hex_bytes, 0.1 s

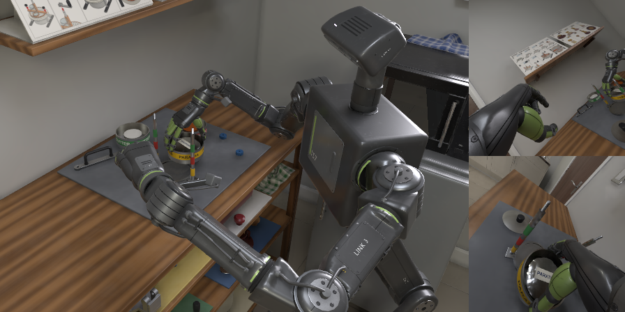R -118 834 1298, -3 100 -2, -80 -4 -60, 96, tips 15 -18 120, 21 109 123, 4 111 124, -13 108 122, -28 101 104. L -178 590 814, -35 71 62, 35 71 -61, 23, tips 15 -20 125, 15 -74 125, 6 -43 74, -9 -40 66, -21 -39 60. Base. Camera 933, 3 56 83, 100 -5 0

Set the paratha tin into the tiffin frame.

82384A813800800800005800800800800800800800800800800800800800800800800800800800800800C19800800800800800800800800800800800800800800800800800800
